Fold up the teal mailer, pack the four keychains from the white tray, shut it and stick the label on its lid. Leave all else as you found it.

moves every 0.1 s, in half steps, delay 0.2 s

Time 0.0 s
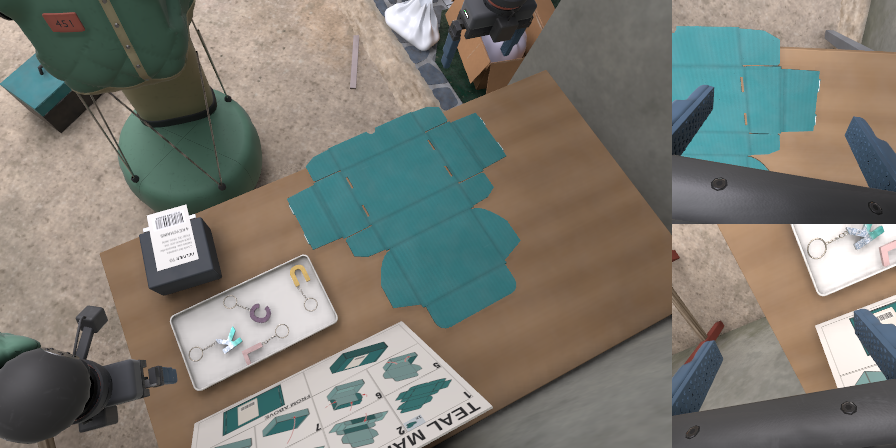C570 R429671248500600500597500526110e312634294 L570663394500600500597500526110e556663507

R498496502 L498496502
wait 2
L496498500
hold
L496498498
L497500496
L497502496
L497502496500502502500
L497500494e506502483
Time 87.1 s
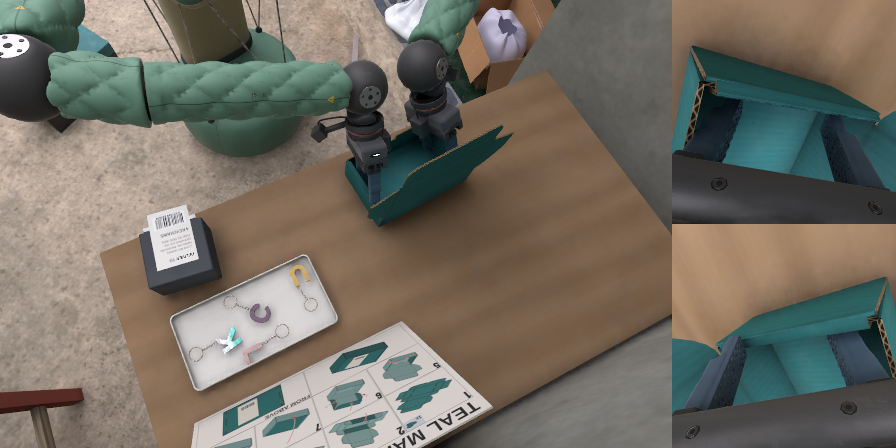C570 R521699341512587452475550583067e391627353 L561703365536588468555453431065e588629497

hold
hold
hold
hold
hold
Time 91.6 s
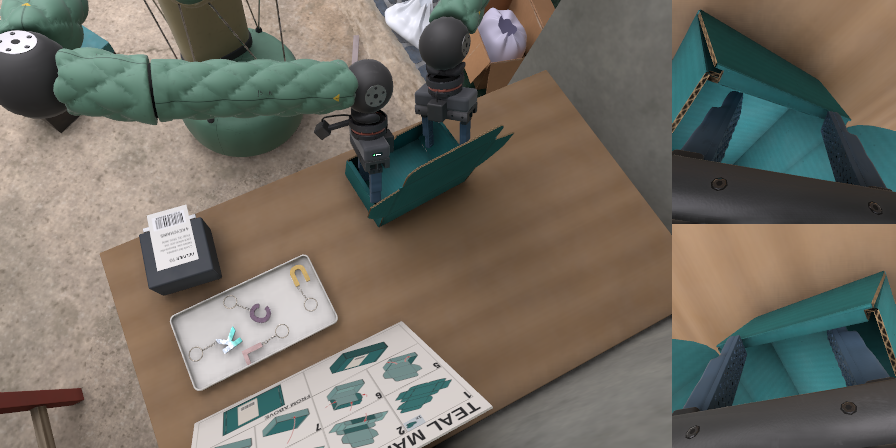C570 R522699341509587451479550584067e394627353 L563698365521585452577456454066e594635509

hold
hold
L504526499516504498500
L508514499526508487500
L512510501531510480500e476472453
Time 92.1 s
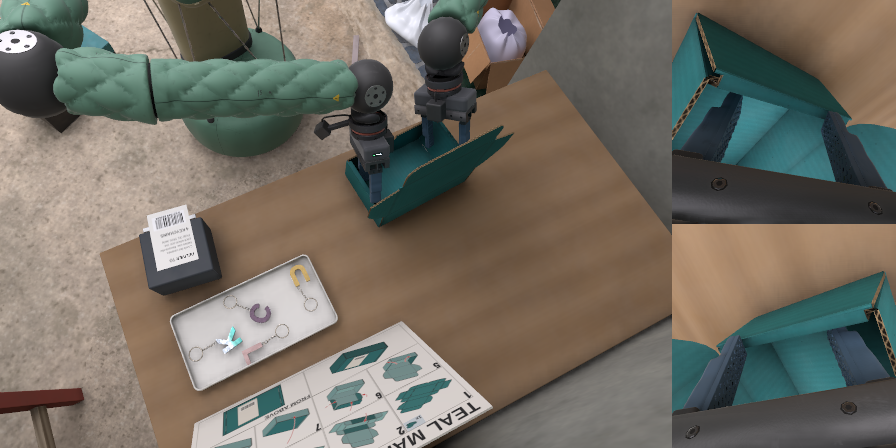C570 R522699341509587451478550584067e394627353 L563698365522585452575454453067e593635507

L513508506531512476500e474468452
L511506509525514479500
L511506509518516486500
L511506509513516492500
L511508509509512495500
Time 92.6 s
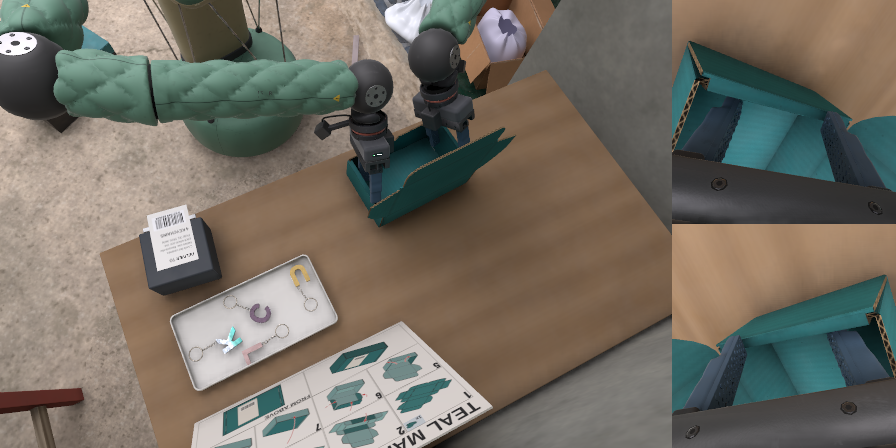C570 R522699341510587451478550584067e394626353 L565698365536587467558451435066e589627500

L509516507506506497500
L509524507
L509532507
L509536507504500500500
L507540507504498502500
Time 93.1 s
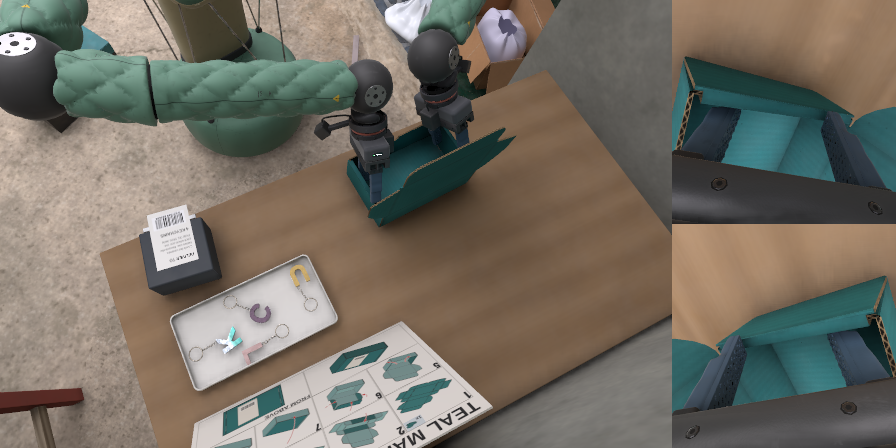C570 R522699341510587451478550584067e394626353 L565699365536587466554451431066e589627500

L507544507506496503500
hold
L507542507
hold
hold
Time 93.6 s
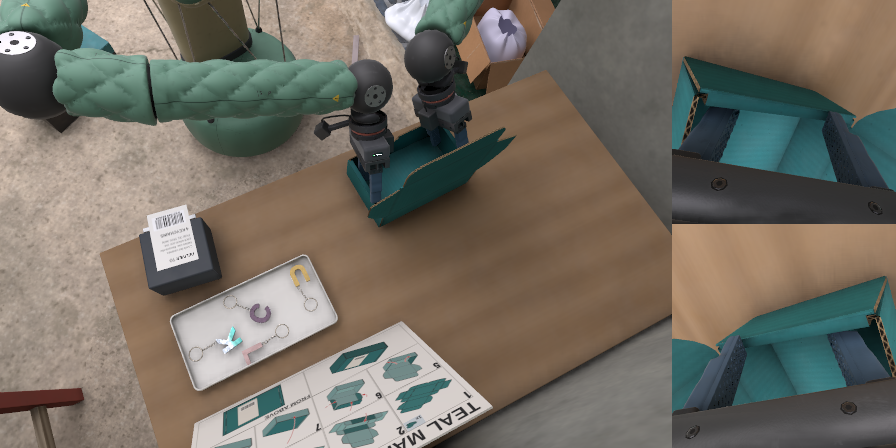C570 R522699341510587451478550584067e394627353 L565699365538585464553448433068e589628501

hold
L507540507
hold
R498516500 L507536505
R502506502506504503500 L504514500509492511500
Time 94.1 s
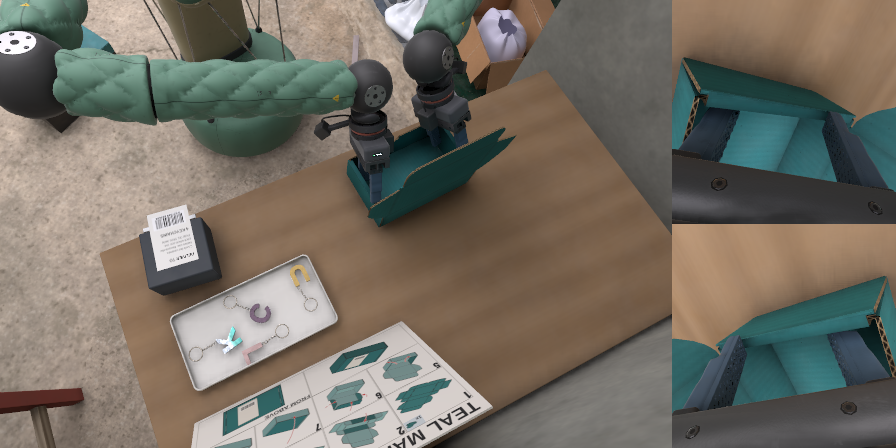C570 R522699341510587451478550584067e394627353 L565699365538585463553447433068e589628500

R506492503506506503500 L501490494506486515500e490500481
R509472505504504502510 L497468492505490511500e488490480
R509450509502498502500 L489448495e490482487
R504426513 L484426502e489474489
R497424510500502498492 L489422505504502502500e491480491
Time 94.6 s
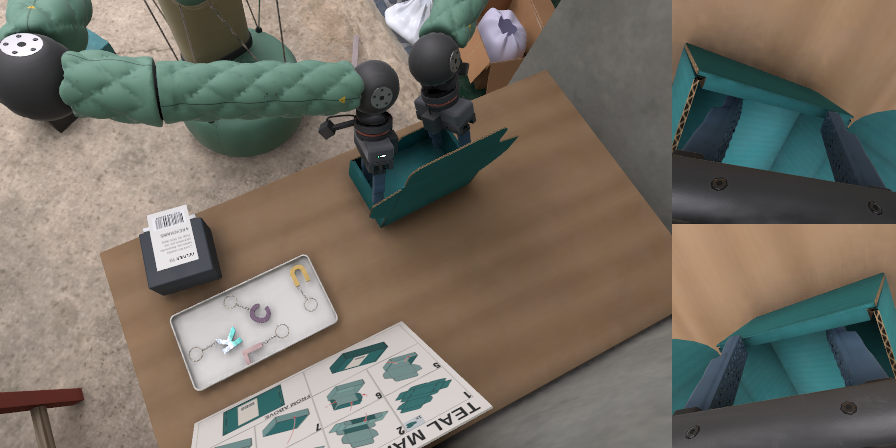C570 R524697341507588453479548585066e396624354 L566696363536587467559452436066e588625499

R475446505504512497500 L511442511509506507500e496490498
R450476496509524493500 L536468519516510514500
R429484469511536489500 L559470527524516519500
R416478447514544488500e437514488 L570460535529520524500
R416472433516546488500e437512490 L572456537531520526500
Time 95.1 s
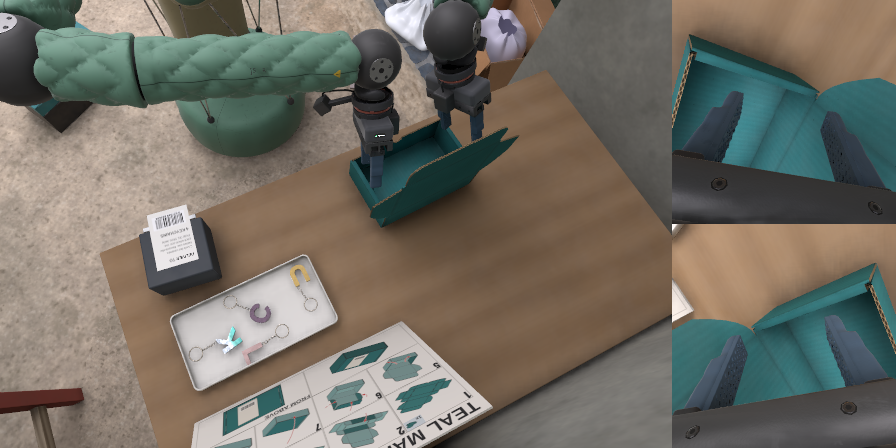C570 R515682340504590457495544590066e387620354 L572680367525594476558465426066e588621503

R417470425516548488500e443518491 L572454539531520526500
R419474425516548488500e446518493 L560464534526518521500
R421476426516548488500e450516496 L545472526520514517500
R423472424516548486500e454518496 L524484515511508509500
R421472422516548486500e456520497 L507492507504502502500
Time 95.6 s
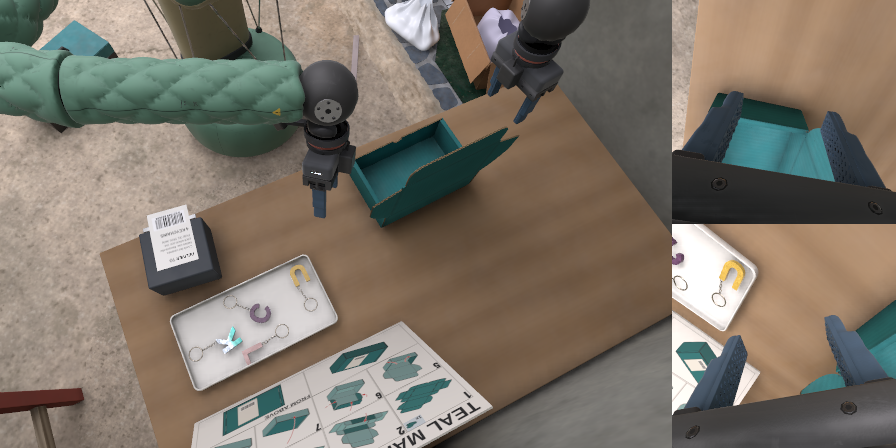C570 R495676322499595468535530589066e368622352 L588671375503600496549495413066e589621504

R421472424514546488500e462518497
R421472424514548488500e468516498
R423472424516548488500e470516500
R424472426516546488500e478516499
R435474438511538489500e484512500
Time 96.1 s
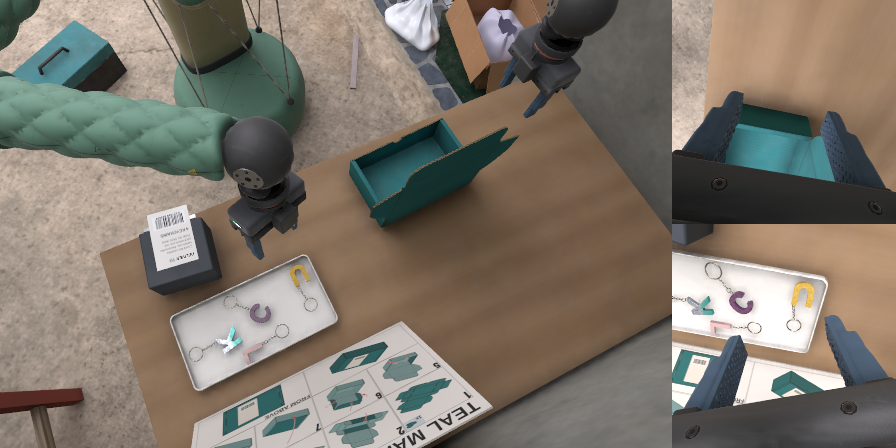C570 R472669299501599484577509563066e353625353 L590670376500600500547500412066e589621504

R451480454507530491500
R473486476505518495500
R493494495
hold
hold
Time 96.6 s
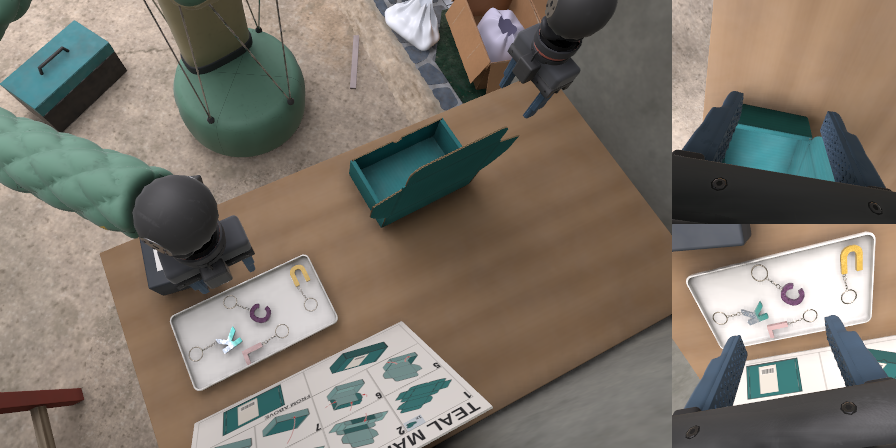C570 R461665288505599491589499545066e347626353 L590670376500600500547499412066e589621504

hold
hold
R509536493504500502486
R518574482507500505500
R525596477509500505500e562540484
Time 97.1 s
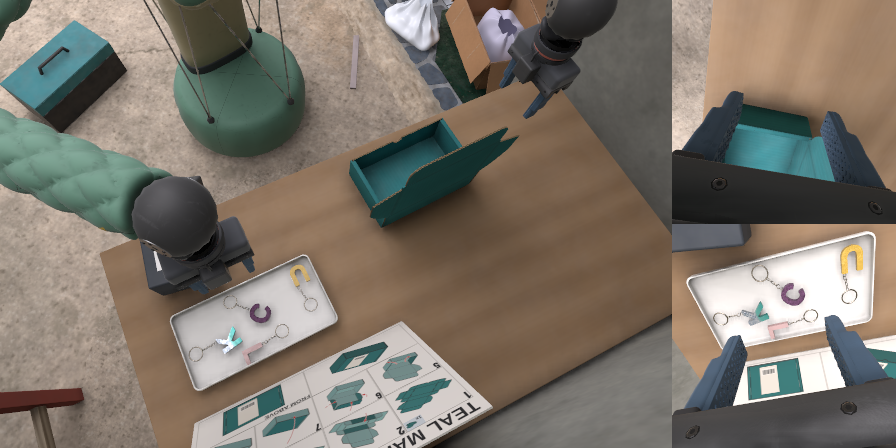C570 R461665288505599491589500545066e349627353 L590670376500600500547499412066e589621504

R525594477507502505500e564538486
R523588481505502505500e562542488
R518582482506500503500e560544489
R511550489e547532492
hold
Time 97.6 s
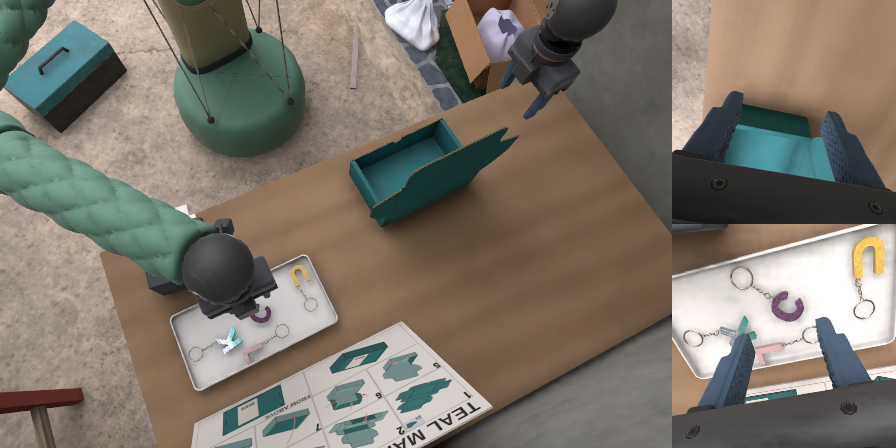C570 R468693281500600500590500544052e360636350 L590670376500600500547499412066e589621504

hold
hold
hold
hold
R502536502
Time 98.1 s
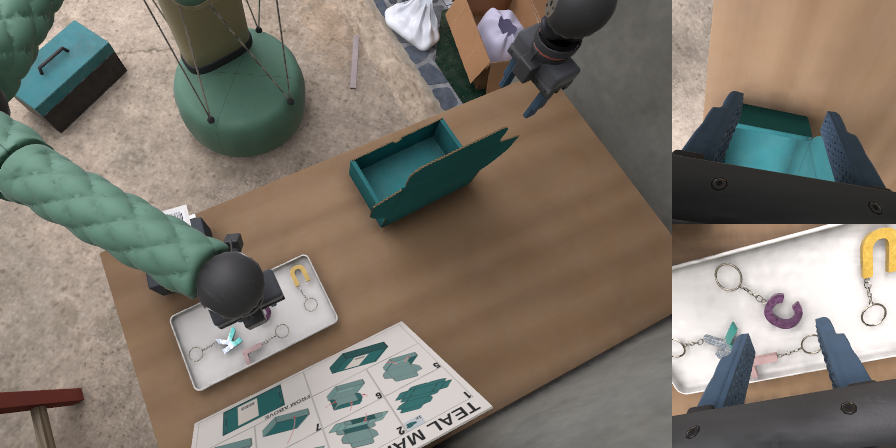C570 R469695280500600500590500544052e361638350 L590670376500600500547499412066e589621504

R502570502
R500568500
R500540502
R500516504
R500504504
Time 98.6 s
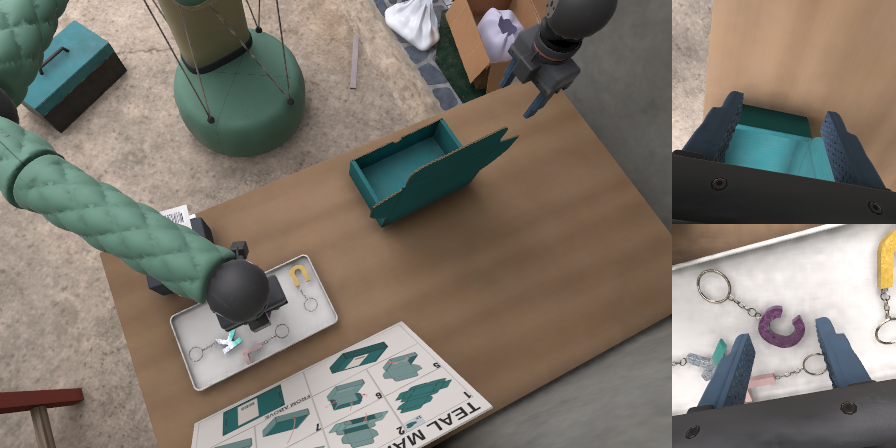C570 R469708280500600500590500544052e361644349 L590670376500600500547500412066e589621504

R500500502
R500498502
hold
hold
hold
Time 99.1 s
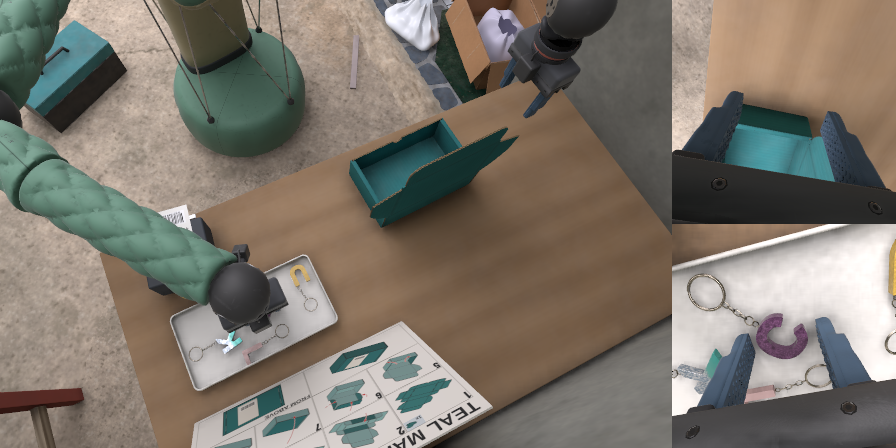C570 R469710280500600500590500544052e361645349 L590670376500600500547499412066e589621504

hold
hold
R500494504
hold
hold
R500496502
hold
R500496502500500500496
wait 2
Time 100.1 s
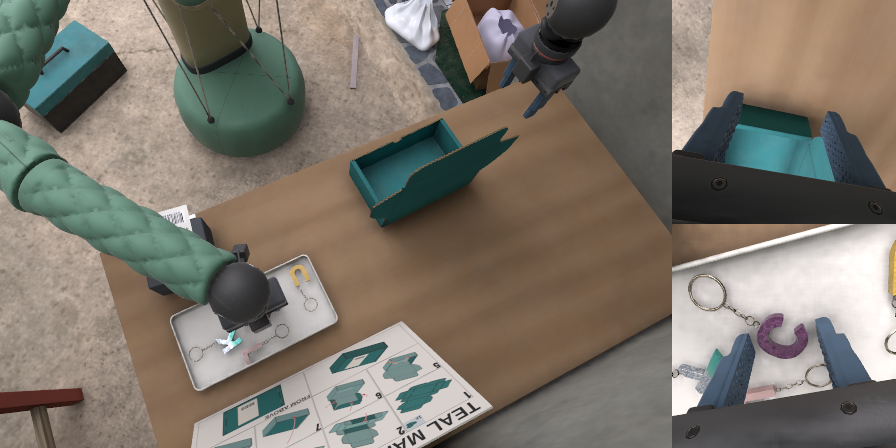C570 R469710280500600500590500544052e361645349 L590670376500600500547499412066e589621504

R500496504500500500496
hold
R500496502500500500496
hold
R500496502500500500496
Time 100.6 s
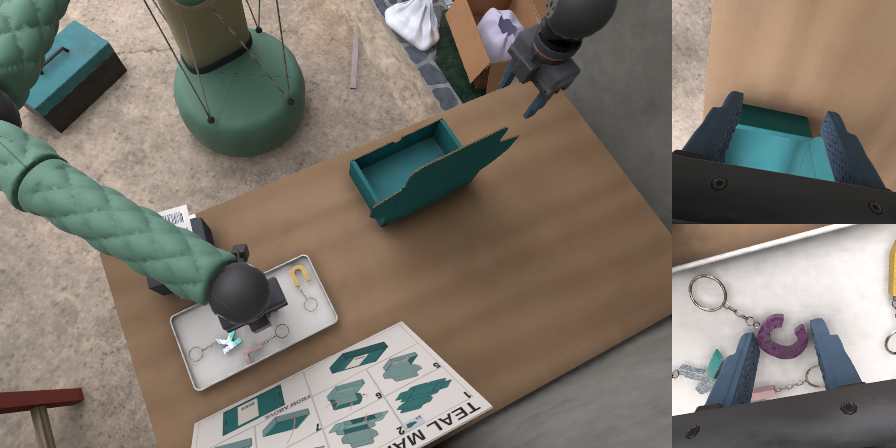C570 R469710280500600500590500544040e361645349 L590670376500600500547499412066e589621504

hold
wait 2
R501496504500500502496
Re526500499
hold
R500496502
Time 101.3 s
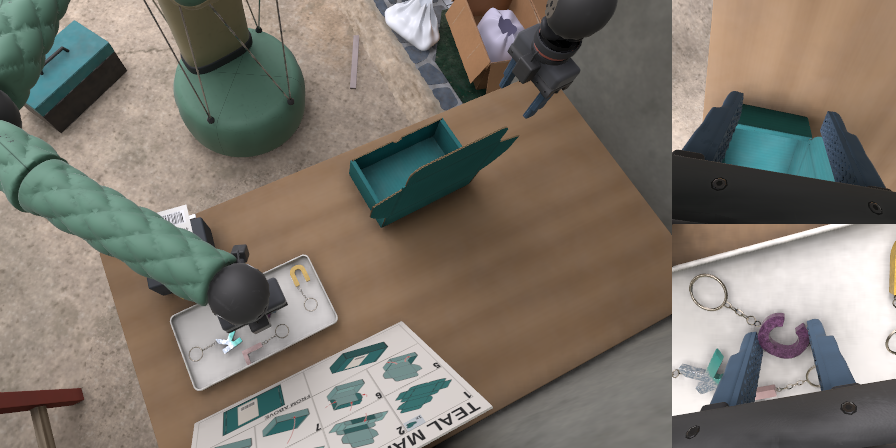C570 R469710280500600500590500544039e362644349 L590670376500600500547499412066e589621504

hold
hold
hold
R500460504
R500422504
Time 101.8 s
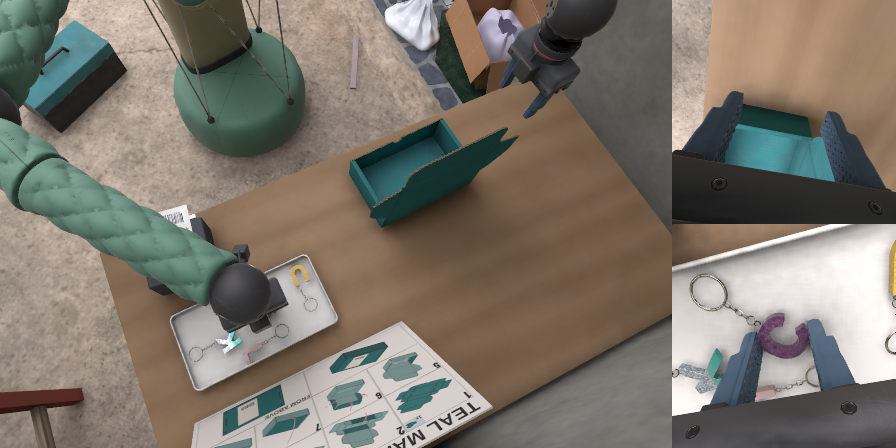C570 R469710280500600500590500544038e362643349 L590670376500600500547499412066e589621504

R501384506e524462503
R506370513e528454505
R525376541498500498500e526456505
R545404574499500494500e520470504
R562442602501498494500e524482503
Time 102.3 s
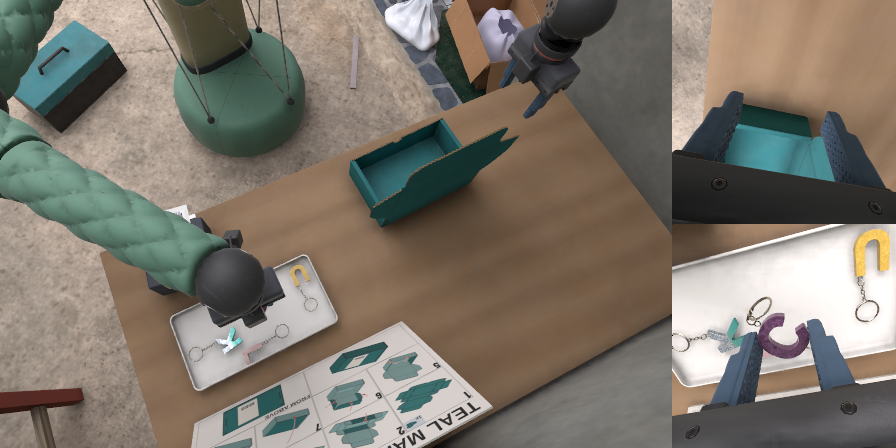C570 R471683284500600500590500544038e362632350 L590670376500600500547499412066e589621504

R570474617501498494500e528494499
R574490622501500494500e534500498
R574492622501500494500e538500499
R575492626501498494500e549502498
R577492624501498492500e555500499
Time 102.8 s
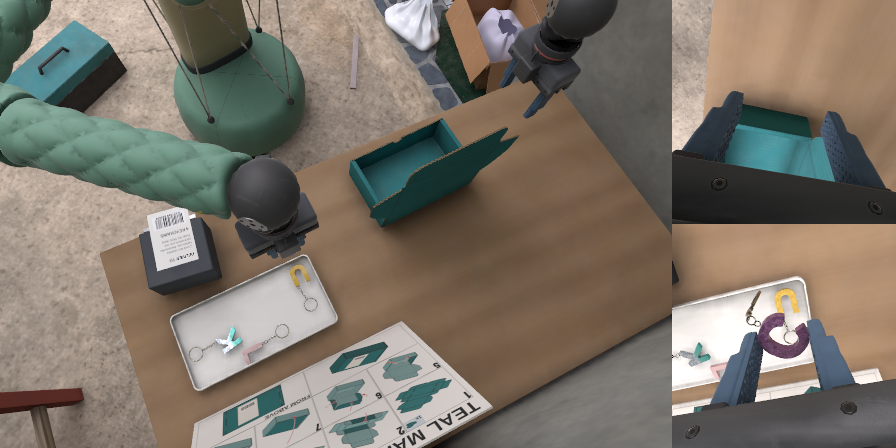C570 R489675313506600499589495545038e364628351 L590670376500600500547500412066e589621504

R584494617503500492500e568500500
R594494604501500494500e584500502
R610496590501498494500e606502505
R620496573501498492500e618504511
R629496564e629506518
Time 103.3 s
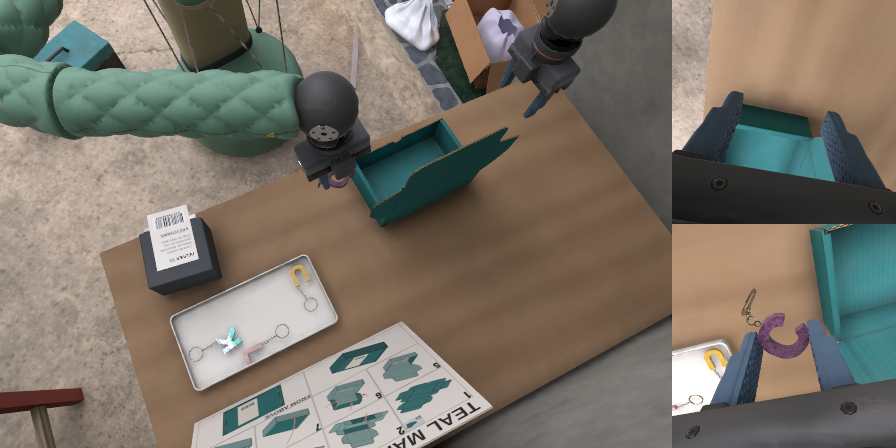C570 R511674340511599499588491546038e381625352 L590670376500600500547499412066e589621504

R630498558499500494500e630508524
R628512554e635518529
R617534545e629530532 L498496502
R586576525e600550522
R548608502e559566509
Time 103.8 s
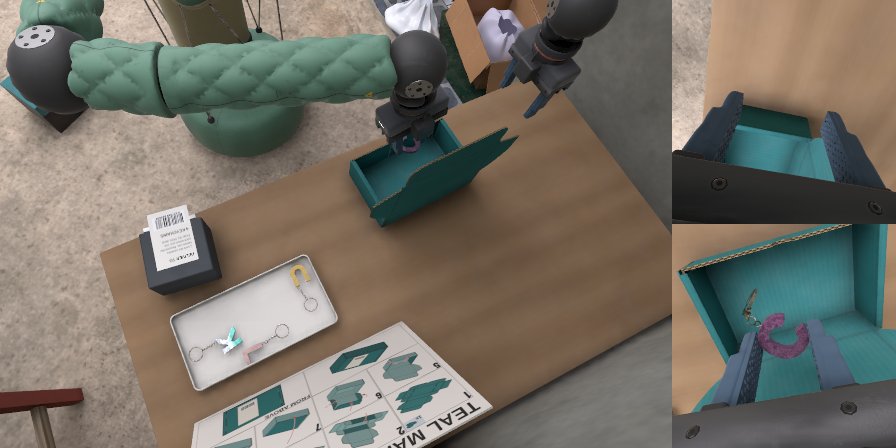C570 R548677357515599500588487546038e413626358 L590670376500600499547499412066e589621504

R519608490e536572500
R505590489e528564499
R505570495e524550503
R510554499e525540507
R514534502
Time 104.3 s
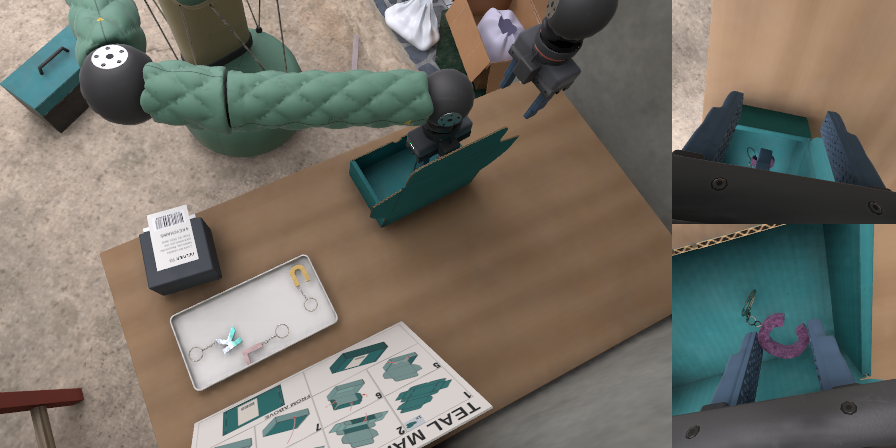C570 R556701356515599500588487546039e421639359 L590670376500600500547499412066e589621504

R512522501
R504512500
hold
hold
hold
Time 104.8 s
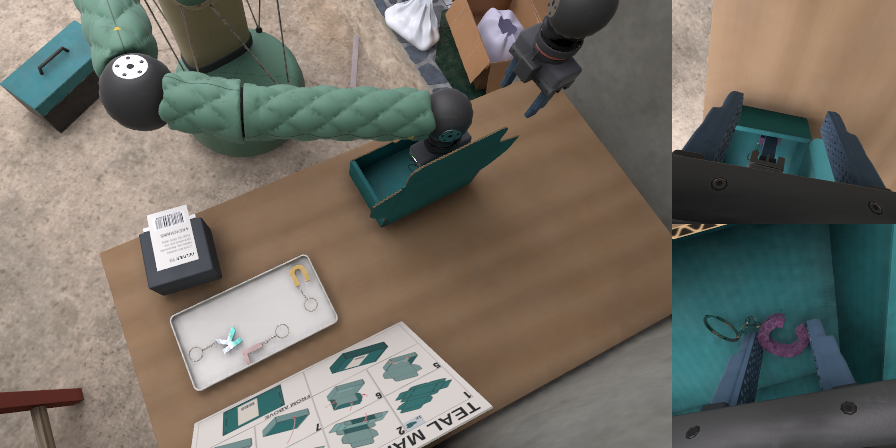C570 R559709356515599500588487546038e424642360 L590670376500600499547499412066e589621504

hold
hold
hold
hold
R498496500500500500510
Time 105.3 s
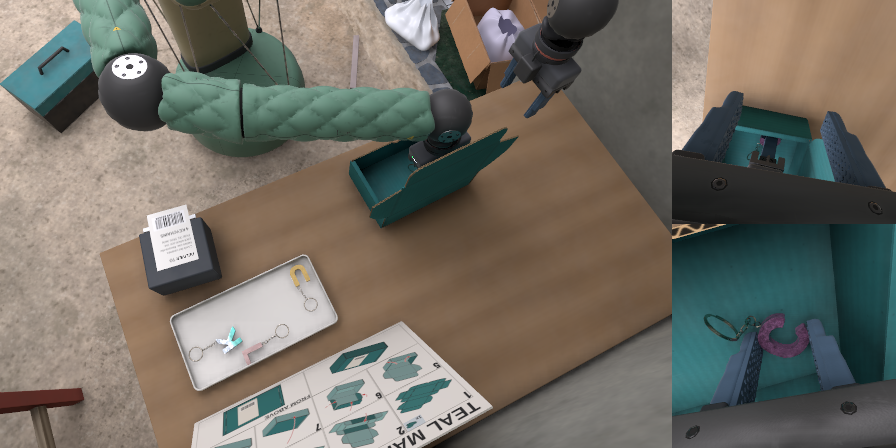C570 R559709356515599500588487546038e424642360 L590670376500600499547499412066e589621504

R498496500500500500509
hold
hold
R498492502
R496462503
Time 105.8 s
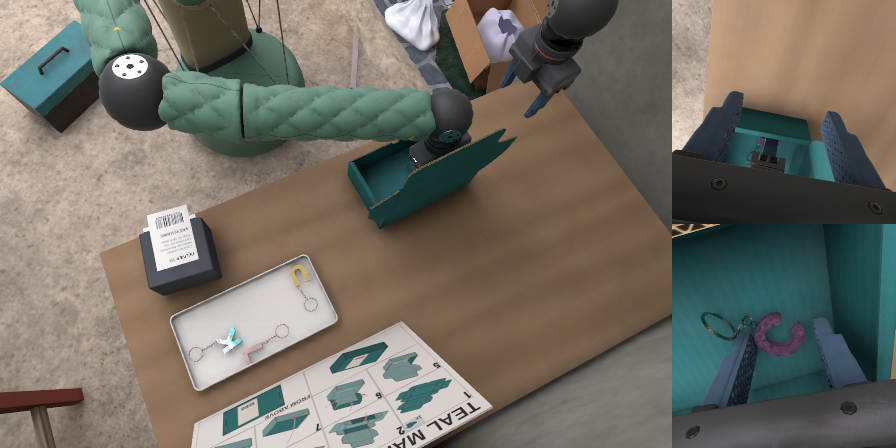C570 R559709356515599500588487546047e424642360 L590670376500600499547499412066e589621504

R491428505e505480505
R474396501e488460501
R450386494e467456494
R414410477500498500500e436472480
R386452464e411492471
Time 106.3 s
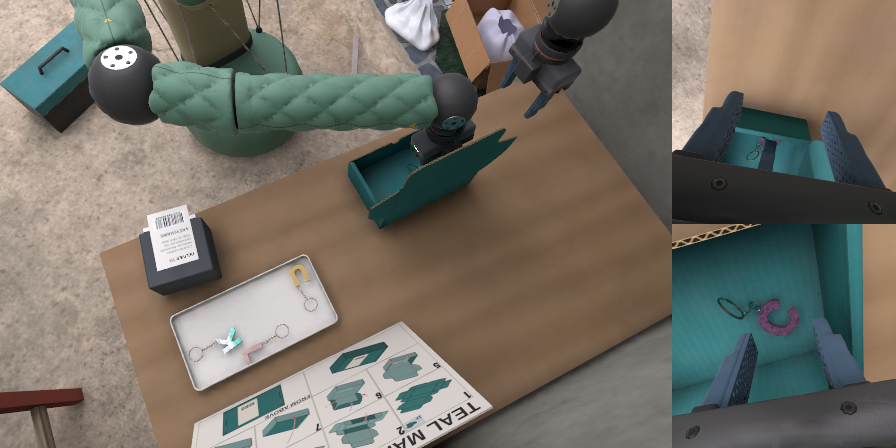C570 R555693356515599500588487546047e418632359 L590670376500600499547499412066e589621504

R370478456501496504500e397502471
R368490456501496506500e400508476
R367492451501496506500e398510479
R370494446499494506500e397508485
R381496433499494506500e417514490
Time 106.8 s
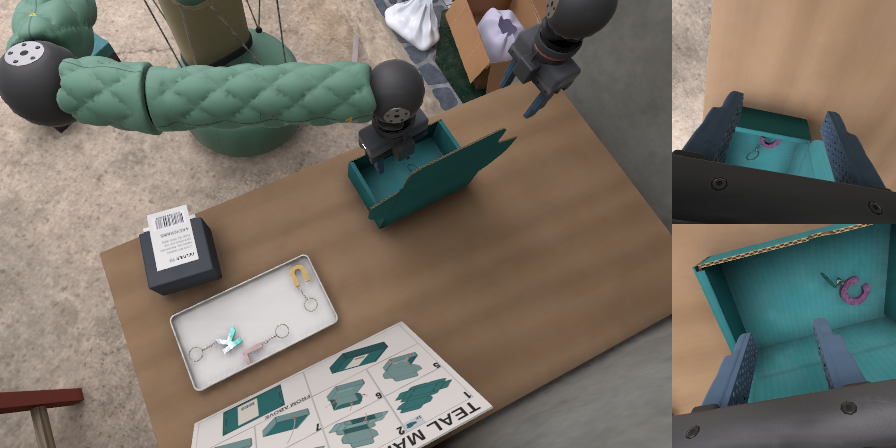C570 R524683346513599500587489549047e387629352 L590670376500600500547499412066e589621504

R388496416499496506500e426518493
R401500401501496506500e446520495
R415502391501494506500e462518497
R421502389499494506500e476516497
R421500387497496506500e482516498
